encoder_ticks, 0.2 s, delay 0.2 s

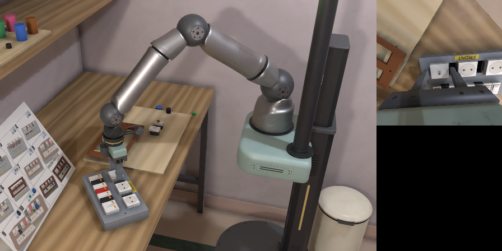R joints -26 49 11 88 -13 44 2, 526 326 60, 0 0 -100, -66 75 0, 55. Torso joints 528. Base. Camera 23 1431 996, 19 -83 -53, -97 -24 2
1749,2611,2177,3049,1901,2544,2068,55,528,0,0,2048

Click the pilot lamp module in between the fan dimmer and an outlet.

1853,2527,2218,3165,1873,2520,1899,55,528,0,0,2048
